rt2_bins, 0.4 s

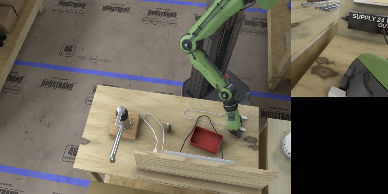R 385 -356 -2, 35 29 -89, 64 -77 0, 14, tips 17 26 106, 17 67 108, 6 43 75, -9 40 66. Base. Camera 572 -1035 1393, -40 27 -88, 63 78 -4

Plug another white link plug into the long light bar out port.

0 128 128 126 129 129 128 217 128 128 128 128 128 128 128 128 128 128 128 128 128 128 128
